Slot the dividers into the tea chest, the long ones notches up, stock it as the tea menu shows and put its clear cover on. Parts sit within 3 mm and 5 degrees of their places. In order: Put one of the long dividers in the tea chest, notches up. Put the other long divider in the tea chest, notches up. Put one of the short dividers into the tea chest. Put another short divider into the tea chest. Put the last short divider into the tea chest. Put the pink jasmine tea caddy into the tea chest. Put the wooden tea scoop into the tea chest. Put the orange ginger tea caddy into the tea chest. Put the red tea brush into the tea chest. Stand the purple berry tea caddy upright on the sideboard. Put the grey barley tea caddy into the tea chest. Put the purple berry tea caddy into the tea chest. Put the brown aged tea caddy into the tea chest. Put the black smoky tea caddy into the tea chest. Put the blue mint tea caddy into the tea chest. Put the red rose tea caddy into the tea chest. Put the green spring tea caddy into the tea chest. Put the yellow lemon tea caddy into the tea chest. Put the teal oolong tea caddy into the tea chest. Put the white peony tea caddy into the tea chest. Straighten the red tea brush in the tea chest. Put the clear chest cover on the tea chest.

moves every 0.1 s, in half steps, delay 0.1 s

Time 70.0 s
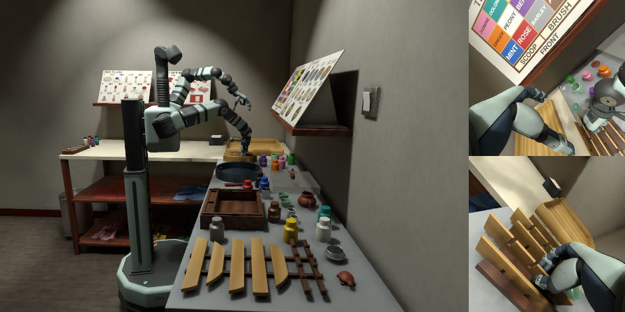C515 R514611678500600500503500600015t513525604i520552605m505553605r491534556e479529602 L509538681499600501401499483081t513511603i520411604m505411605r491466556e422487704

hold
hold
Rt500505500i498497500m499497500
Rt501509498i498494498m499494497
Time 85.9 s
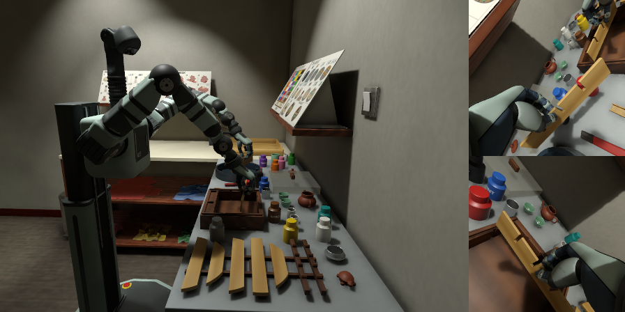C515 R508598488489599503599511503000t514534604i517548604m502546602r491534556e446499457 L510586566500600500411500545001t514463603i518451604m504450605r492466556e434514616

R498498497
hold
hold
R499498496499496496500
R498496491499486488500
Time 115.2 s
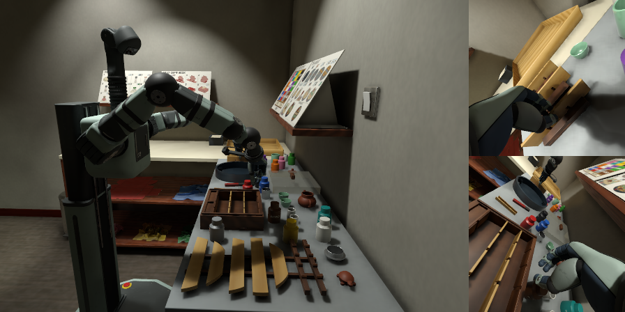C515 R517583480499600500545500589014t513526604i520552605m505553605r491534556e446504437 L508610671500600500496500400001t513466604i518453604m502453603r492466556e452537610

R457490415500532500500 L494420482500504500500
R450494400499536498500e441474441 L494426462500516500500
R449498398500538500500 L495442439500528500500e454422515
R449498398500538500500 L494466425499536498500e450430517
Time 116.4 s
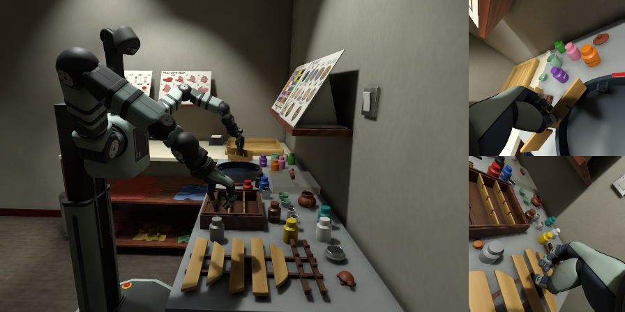C515 R487582419500600501596500529014t513526604i520552605m505553605r491534556e408491415 L506592630500600498437498422000t514466604i518453604m502454602r492466556e430510617

R480512463497514500500e515488524 L497502422498540501500
R490510483e513498510 L497500420496540501500
R496502495500502500500 L496496418497538500500
R497500500 L495496419498538501500
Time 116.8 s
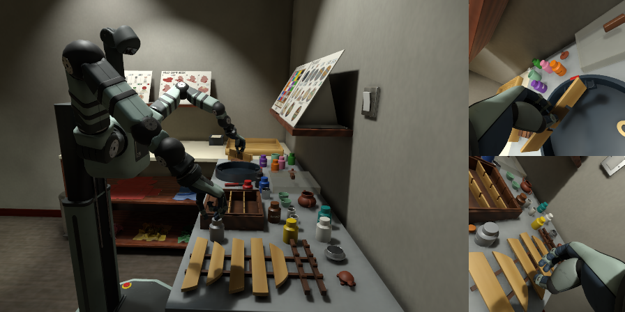C515 R483584412500600500598500520014t513526604i520552605m505553605r491534556e409489418 L505592613498600497417497444000t514466604i518453604m502454602r492466556e428509617

L496498421498538501500
L496500421498538501500
L494500422498538501500e509500496
L496498421498538501500e511500494
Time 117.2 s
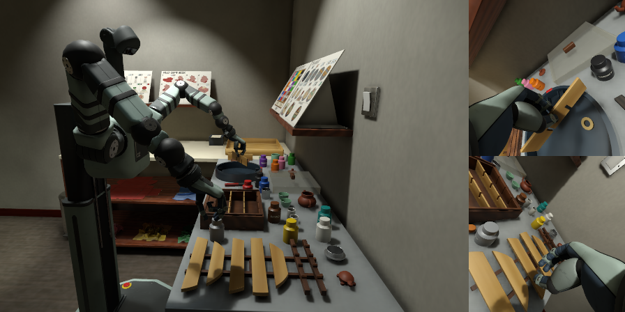C515 R483584412500600500598500520014t513526604i520552605m505553605r491534556e410489418 L505592596496600497405496470000t514466604i518453604m502454602r492466556e429507616

L496498421500538500500
L495498419500538500500
L495498419498538501500
L495498419498540501500
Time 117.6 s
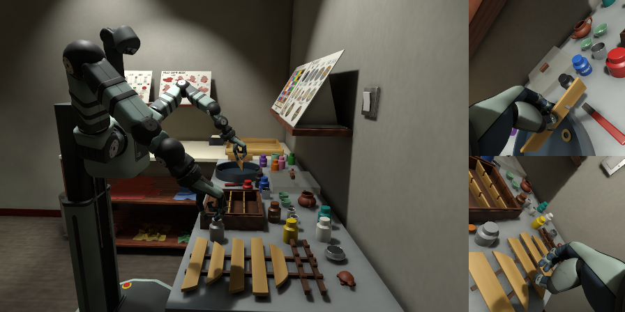C515 R483584412500600500598500520014t513526604i520552605m505553605r491534556e410489418 L504592579495600498400495498000t514466604i518453604m502454602r492466556e432506612

L494498422498538501500
L496498421498538501500
L496498421498538501500
L496498421500538500500
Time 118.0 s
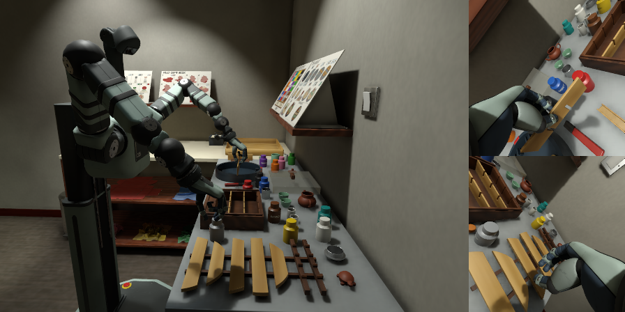C515 R483584412500600500598500520014t513526604i520552605m505553605r491534556e410489418 L503592561493600499404494527000t514466604i518453604m502454602r492466556e437505606

L495498419500538500500
L496498421498538501500e530506467
L496498421498538501500e532508466
L494498422500538500500e532506459
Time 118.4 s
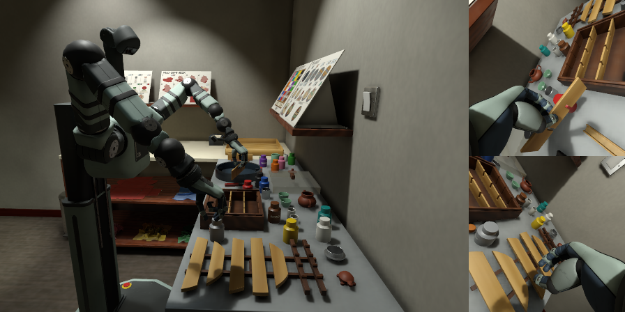C515 R483584412500600500598500520014t513526604i520552605m505553605r491534556e409489418 L503592544492600501416493553000t514466604i518453604m502454602r492466556e443505599

L494498422500538500500
L496498421501540502500
L496498421501540502500
L496498421500538500500
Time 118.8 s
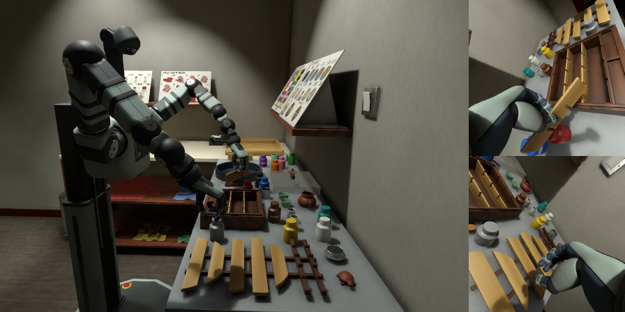C515 R483584412500600500598500520014t513526604i520552605m505553605r491534556e409489418 L502592526492600504435492575000t514466604i518453604m502454602r492466556e450506588

L494498422500538500500
L494500422500538500500
L494498422500538500500
L494498422500538500500
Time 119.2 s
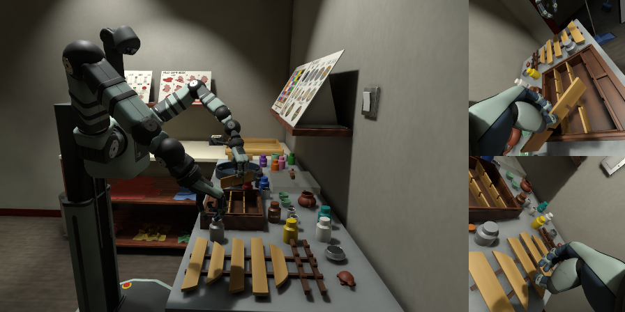C515 R483584412500600500598500520014t513526604i520552605m505553605r491534556e409489418 L501592509493600507459491591000t514466604i518453604m502454602r492466556e455508575

L494498422500538500500
L494500422500538500500
L494502422500538500500
L494508425500536500500
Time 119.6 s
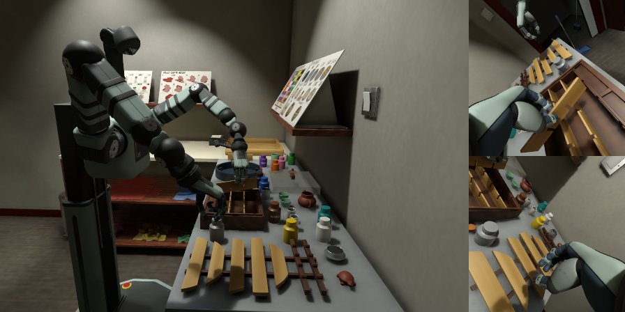C515 R483584411500600500598500520014t513526604i520552605m505553605r491534556e409489418 L501592492495599509486491599000t514466604i518453604m503454602r492466556e459513559

L496518431500534500500
L497532455500522500500
L497536480500510500500
L499524496
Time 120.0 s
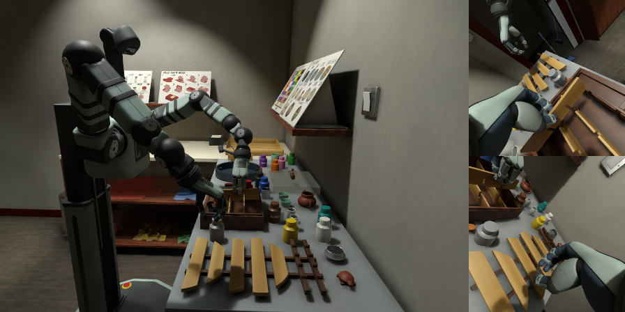C515 R483584411500600500598500520014t513526604i520552605m505553605r491534556e409489418 L500597479496599510507490599000t514466604i518453604m503454602r492466556e461521548

hold
hold
hold
L497498502
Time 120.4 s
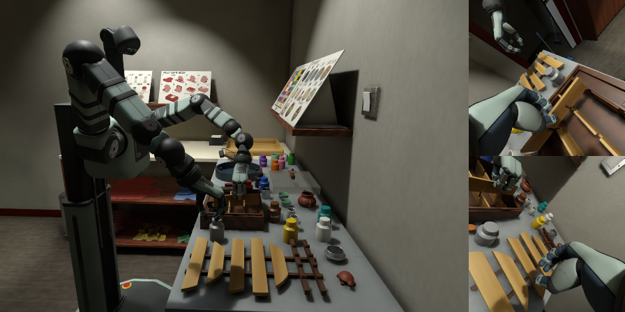C515 R483584412500600500598500520014t513526604i520552605m505553605r491534556e409489418 L500599478496599510508490599000t514466604i518453604m503454602r492466556e461522548

hold
L498500504498506501500
L499504506496514505500
L499506506496514505500
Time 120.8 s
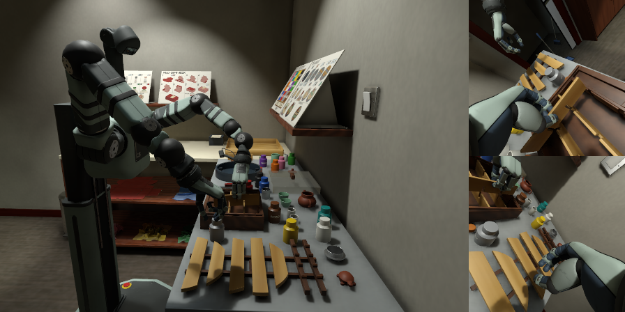C515 R483584411500600500598500520014t513526604i520552605m505553605r491534556e409489418 L500600479496599509511491599000t514466604i518453604m503454602r492466556e461523548

L501506504497508502500
L500506503
L497508502
L497508502
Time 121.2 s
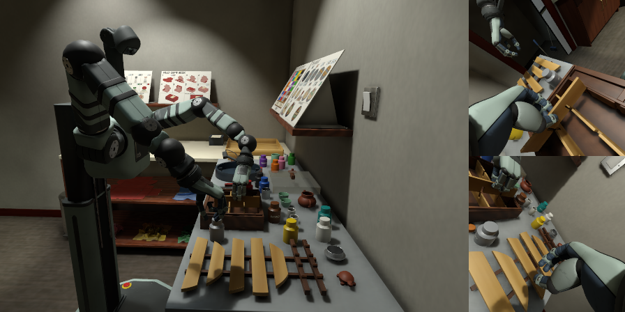C515 R483584411500600500598500520014t513526604i520552605m505553605r491534556e409489418 L501601479494600508516493598000t514466604i518453604m503454602r492466556e462525547

L497510502
R498498501 L498510501
L498510501
L497510502
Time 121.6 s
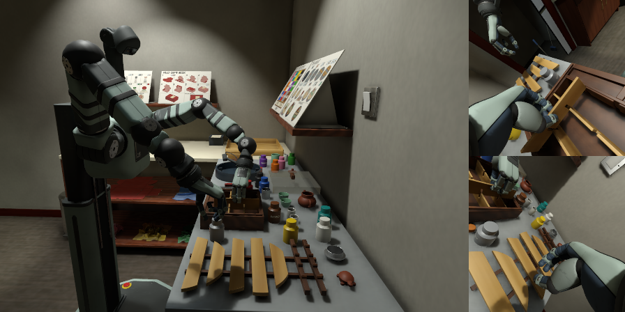C515 R483584411500600500598500520014t513526604i520552605m505553605r491534556e409489418 L501604479494600508516493598000t514466604i518453604m503454602r492466556e463527547

L497510502
L497510502
L498510501
L498510501
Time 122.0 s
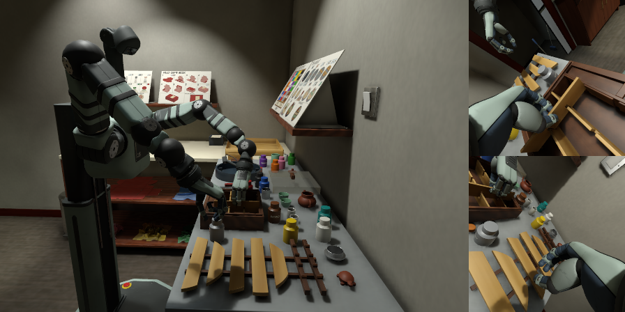C515 R483584411500600500598500520014t513526604i520552605m505553605r491534556e409489418 L500606479494600508516493598000t514466604i518453604m503454602r492466556e463528547

L497510502
L498510504
L498510504
L498510501
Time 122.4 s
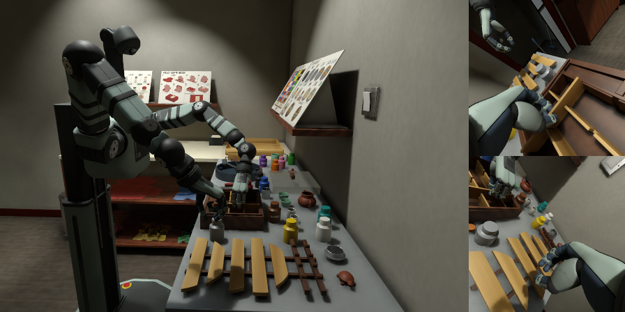C515 R483584411500600500598500520014t513526604i520552605m505553605r491534556e409489418 L501609479494600508516493598000t514466604i518453604m503454602r492466556e463530547

L498510501
L498508501500500500500
L497510502
L497510502
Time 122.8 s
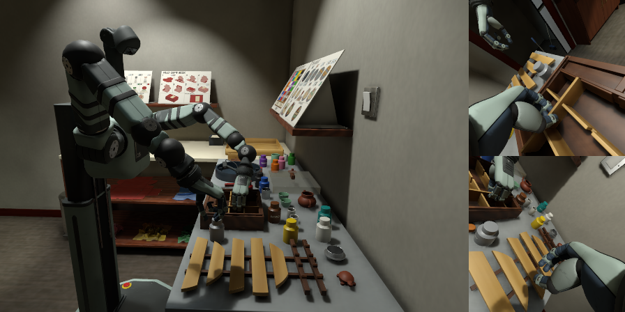C515 R483584411500600500598500520014t513526604i520552605m505553605r491534556e409489418 L501611479494599508516493598000t514466604i518453604m503454602r492466556e464531546

hold
hold
hold
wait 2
L499500506
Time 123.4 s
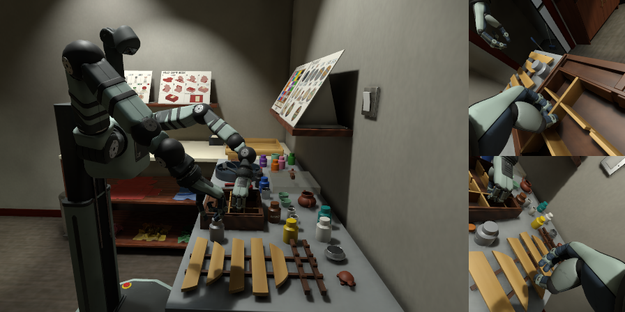C515 R483584411500600500598500520014t513526604i520552605m505553605r491534556e409489418 L501613479494599508516493598000t514466604i518453604m503454602r492466556e464532546

L500500507
hold
L498498501
L500498503
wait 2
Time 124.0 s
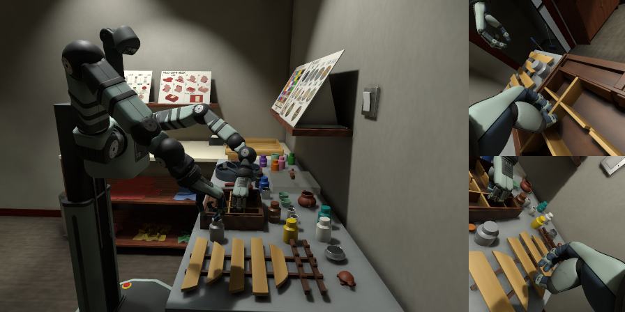C515 R483584411500600500598500520014t513526604i520552605m505553605r491534556e409489418 L501613479494599508516493598000t514466604i518452604m502454602r492466556e464532546

hold
hold
R501490512500496500500 L498500504t500493498i500504499m500503499
R504484522500490500500e513492518 Lt500498500i500501500m500501500
R509486543500480500500e531488534 Lt500501500i500499500m500499500
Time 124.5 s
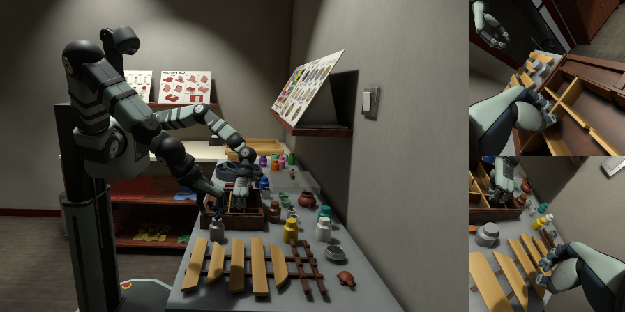C515 R484583413500600500597500523014t513526604i520552605m505553605r491534556e410488420 L501612479494599508516493598001t514466604i518452604m502454603r492466556e464532546

R515492564500470500500e544492542 L498496504
R518496574500466500500e540498533 L498476504t500501500i500499500m500499500
R517496577500464500500 L496452508500502500500t500501500
R516496575502464499500 L488434531496512498500
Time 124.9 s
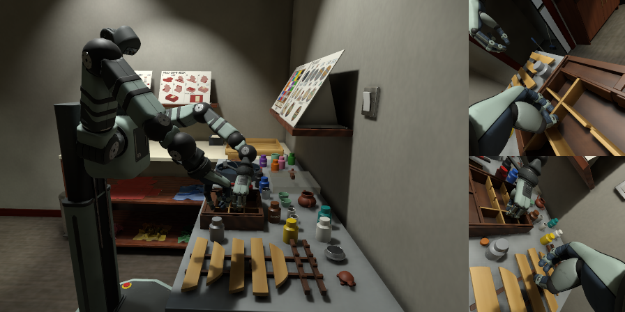C515 R488582428500600500589501546014t513526604i520552605m505553605r491534556e417487428 L501608480494599508517493598004t514467604i518450605m502452603r492466556e463529547

R515498576502464499500 L480430557494522495500t500504500i500499500m501498500
R516498578502462499500 L476452578491530494500t499505500i501498500m502497501
R517498577500462500500 L473480585489532496500m502497502
R519502573500466500500 L479496568492526496500t499503501i502499501m502498502
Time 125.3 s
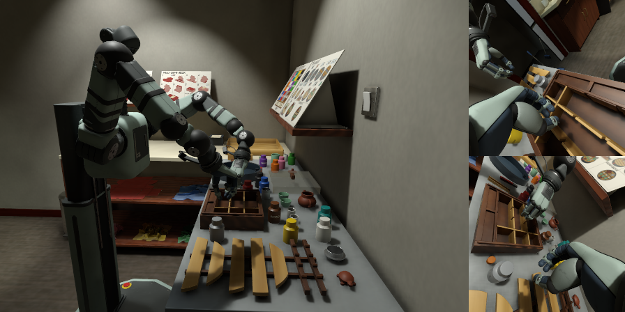C515 R492582444500600500573500568014t513526604i520552605m505553605r491534556e424488431 L497598494499600502535498593010t513472604i518448605m504449604r492466556e461518561

R517504567502468499500 L486498545496516498500
R510510550502476499500 L492500523497508500500t500501500
R504512529500486500500 Lm500499500
R501508514500494500500
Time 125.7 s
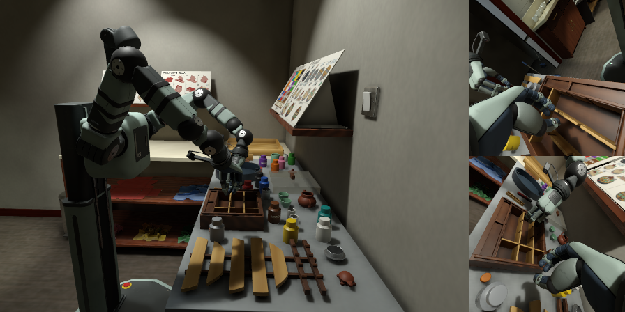C515 R495584454500600500560500580014t513526604i520552605m505553605r491534556e429490434 L495598500500600500543500590013t513473605i520448606m505448605r492466556e460516565

hold
hold
hold
B501502501
B503508505
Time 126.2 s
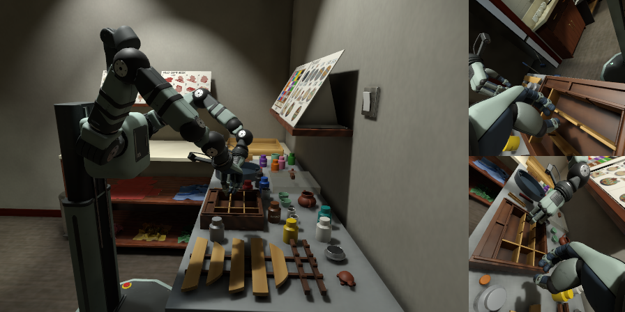C515 R495584455500600500559500581014t513526604i520552605m505553605r491534556e431491434 L495598500500600500542500591013t513474604i520448606m505447605r492466556e461516565

B506517510
B508526515
B511535521
B514543526
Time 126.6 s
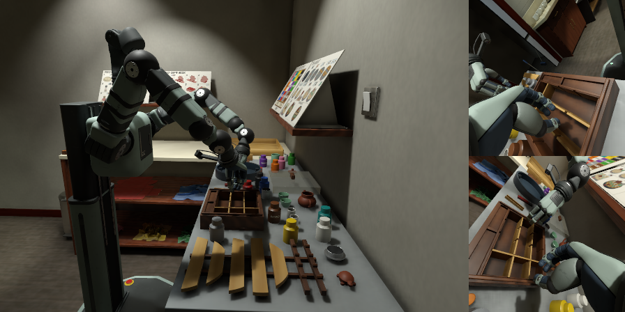C515 R501584470500600500555500583014t513526604i520552605m505553605r491534556e438491448 L499598516500600500538500592013t513474604i520448606m505447605r492466556e462516579

B516550529
B517555532
B518560535
B519563537
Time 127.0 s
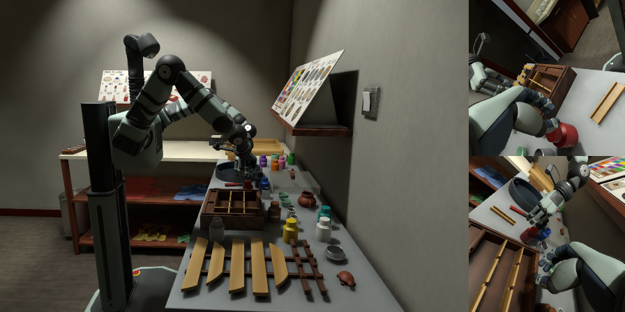C515 R512584506500600500547500588014t513526604i520552605m505553605r491534556e451491477 L506598551500600500529500596013t513474604i520448606m505447605r492466556e463516611

B520566539
L497498502 B520567539
B520566539
B519564538
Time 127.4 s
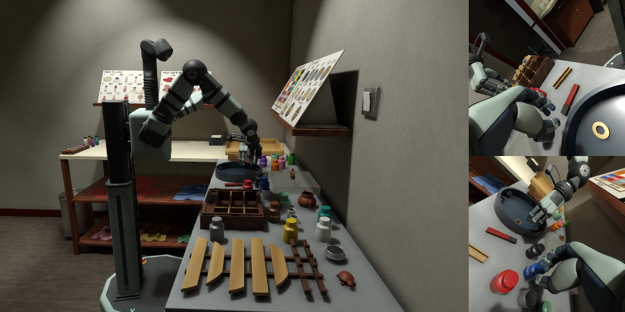C515 R521584551500600500536500593014t513526604i520552605m505553605r491534556e463491514 L509598595500600500518500598013t513474604i520448606m505447605r492466556e459516648

B519561537
B518557533
B516551530
B514545526
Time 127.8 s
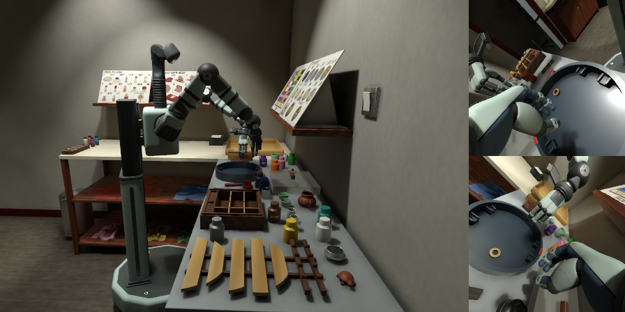C515 R524584591500600500527500596014t513526604i520552605m505553605r491534556e471491548 L508598633500600500508500600013t513474604i520448606m505447605r492466556e453516681

B512537522
B509529517
B506520513
B504511507
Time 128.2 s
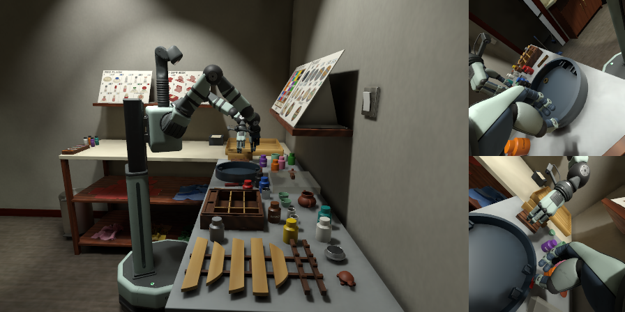C515 R524584612500600499521501598014t513526604i520552605m505553605r491534556e473491566 L505598654500600499502501600013t513474604i520448606m505447605r492466556e448516698

hold
hold
hold
hold
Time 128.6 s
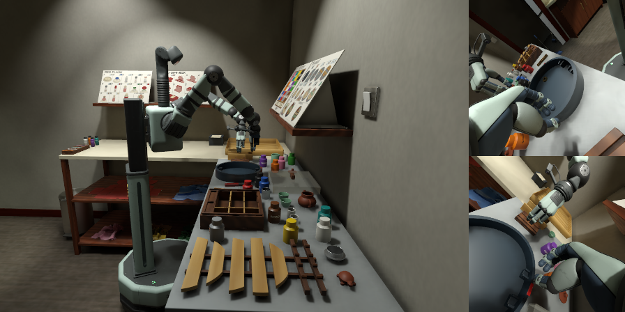C515 R524584612500600500521500598014t513526604i520552605m505553605r491534556e473491568 L505598654500600500502500600013t513474604i520448606m505447605r492466556e448516699

hold
L498502527
L500508550
L504512579
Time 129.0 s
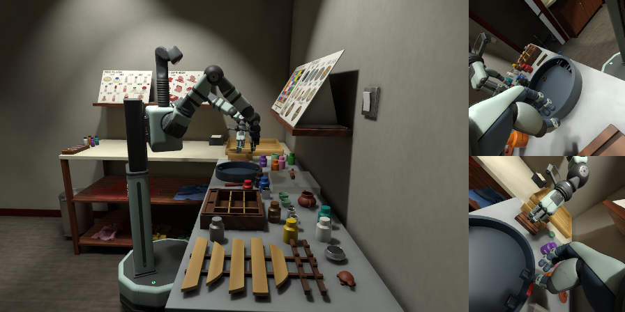C515 R524584613500600500521500598014t513526604i520552605m505553605r491534556e473491568 L506599659500600500502500600013t513474604i520448606m505447605r492466556e447517701

L504516599
L505520606
L503522600
L501522574
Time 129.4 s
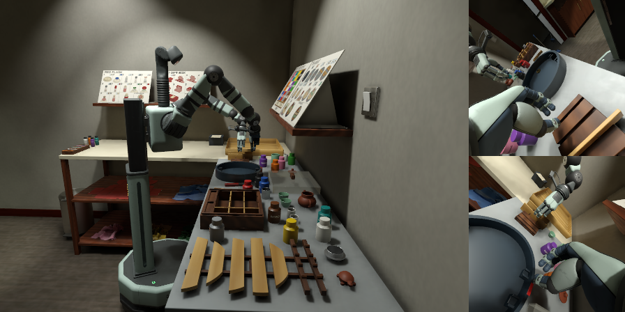C515 R524584613500600500521500598014t513526604i520552605m505553605r491534556e473491568 L507603681500600499502501600013t513474604i520448606m505447605r492466556e446522709

L500522550
L500512523
L498502507
hold
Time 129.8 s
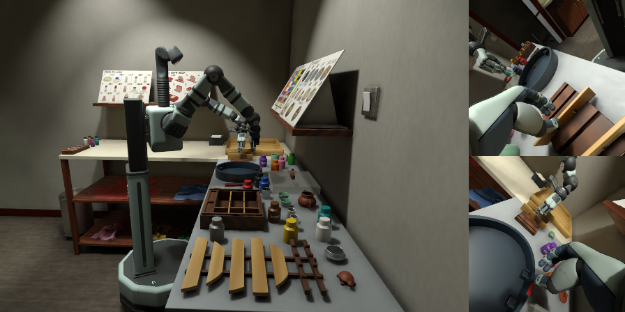C515 R524584613500600500521500598014t513526604i520552605m505553605r491534556e473491568 L507606687500600500502500600013t513474604i520448606m505447605r492466556e446526711

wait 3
L499500498
hold
L498498497500502500500
hold
hold
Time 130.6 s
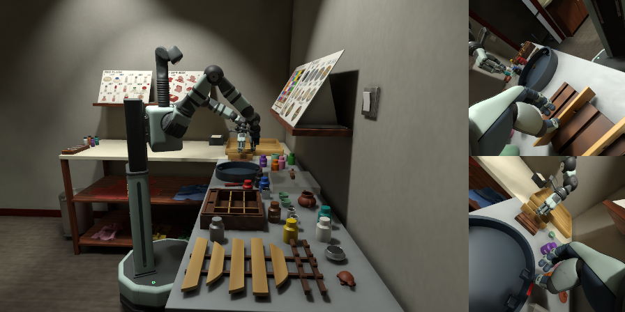C515 R524584613500600500521500598014t513526604i520552605m505553605r491534556e473491568 L508606687500600500503500600013t513474604i520448606m505447605r492466556e446526711

hold
L498514501
L498526501
L500532503
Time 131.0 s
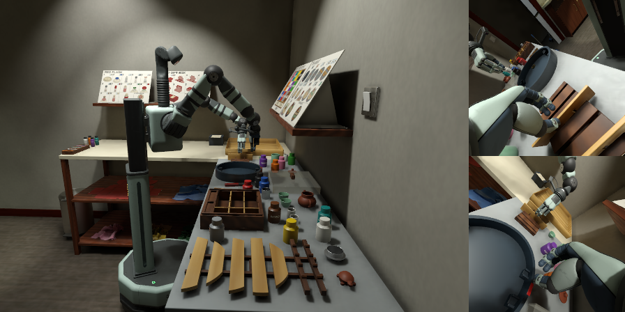C515 R524584613500600500521500598014t513526604i520552605m505553605r491534556e473491568 L508609687500600500503500600013t513474604i520448606m505447605r492466556e447528710

L500528503
L498518501
hold
hold
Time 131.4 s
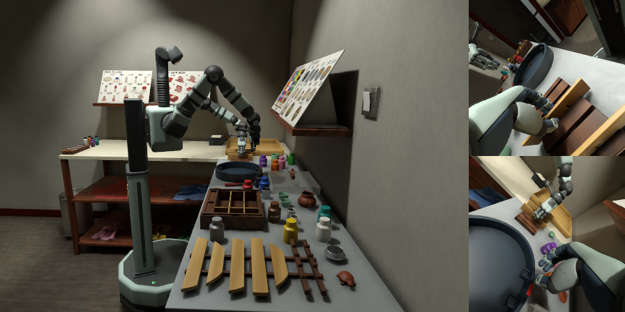C515 R524584613500600500521500598014t513526604i520552605m505553605r491534556e473491568 L508613687500600500503500600013t513474604i520448606m505447605r492466556e448531710

hold
Lt501492499i498506498m499506497
Lt501491498
Lt501491498i498506498m499506497
Lt501491498i499506498m500506497
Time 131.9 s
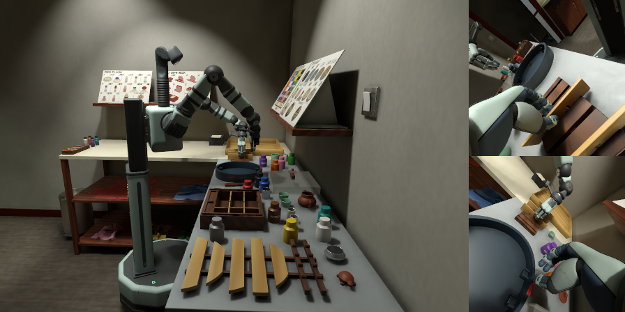C515 R524584613500600500521500598014t513526604i520552605m505553605r491534556e473491568 L508613687500600500503500600002t514467603i518452604m504452602r492466556e448531710

hold
Lt500490497i500506498m500506497
Lt500489496
hold
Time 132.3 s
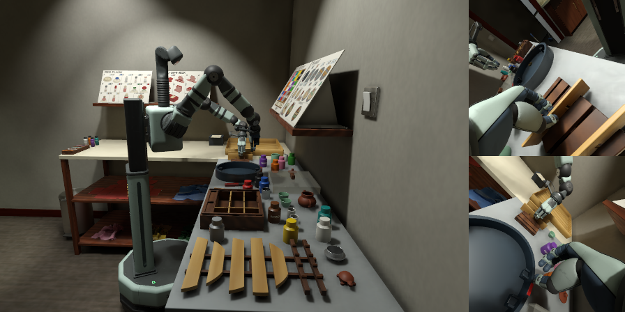C515 R524584613500600500521500598014t513526604i520552605m505553605r491534556e473491568 L508613687500600500503500600001t513467604i518454604m503454602r492466556e448531710

Lt501489496
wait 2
L497478500
L497456500
L496434498
L496424498500498500500
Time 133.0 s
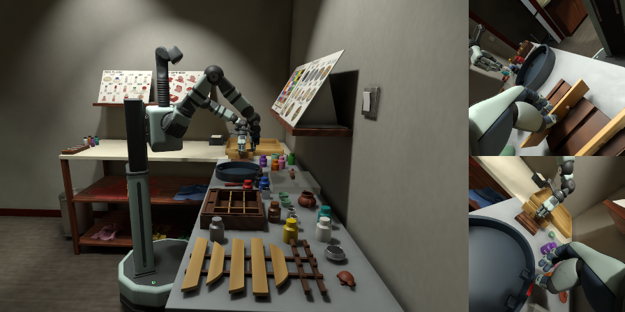C515 R524584613500600500521500598014t513526604i520552605m505553605r491534556e473491568 L508607687500600500503500600001t513467604i518453604m503454602r492466556e446525711

L500418493502496499500
L504420482503492500500
L514436459502480503500
L526456438502470503500
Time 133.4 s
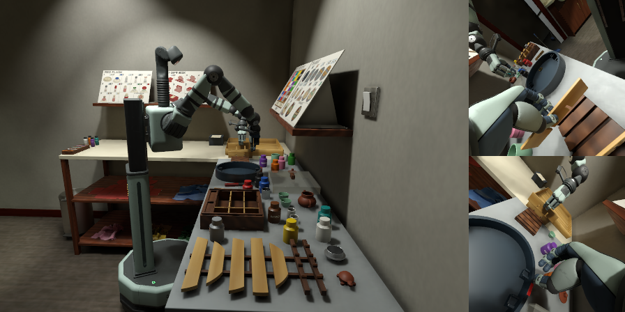C515 R524584613500600500521500598014t513526604i520552605m505553605r491534556e473491568 L509590685500600501498499600001t513467604i518453604m503454602r492466556e443516709

L532476429504464502500
L531490427505464504500
L529498426505464504500
L532498426504462502500e520504463
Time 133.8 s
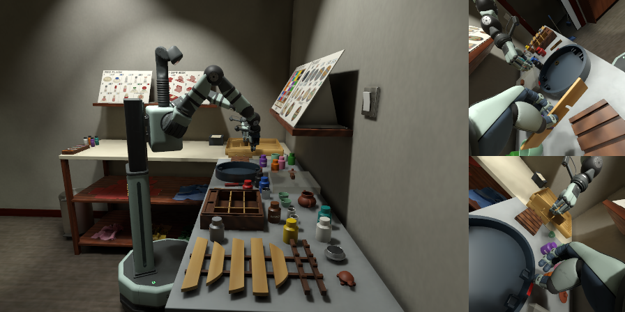C515 R524584613500600500521500598014t513526604i520552605m505553605r491534556e473491568 L516586670496600504472495596001t513467604i518453604m503454602r492466556e445513701

L532498429502462503500
L528498434502466503500
L521498447504474502500
L512500466501482502500
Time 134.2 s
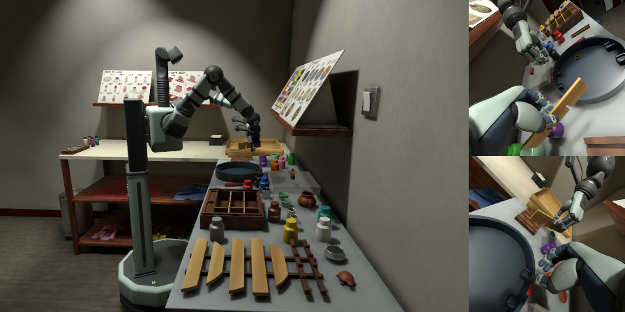C515 R524584613500600500521500598014t513526604i520552605m505553605r491534556e473491568 L523586655492600506448491585001t513467604i518453604m503454602r492466556e449514692

L505498484
hold
hold
L497500502502500499500
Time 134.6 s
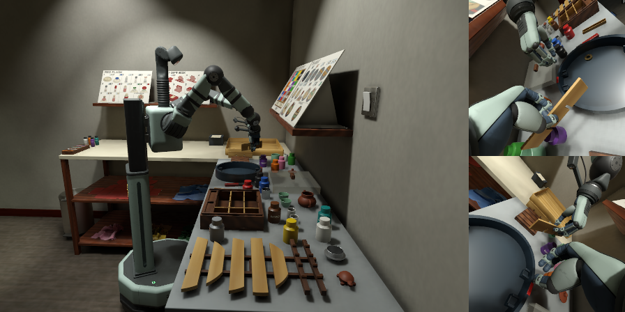C515 R524584613500600500521500598014t513526604i520552605m505553605r491534556e473491568 L524586651491599505444491582001t513467604i518453604m503454602r492466556e450514691

hold
L497498500
L494496502
L480490510
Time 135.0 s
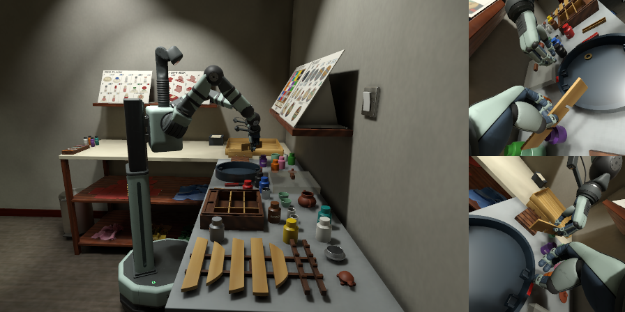C515 R524584613500600500521500598014t513526604i520552605m505553605r491534556e473491568 L524586651492599506443490582001t513467604i518453604m503454602r492466556e449514690

R496498505 L463484520
R492502523 L438484534
R489506546500498500500 L415492546
R483510575500494500500 L403496555
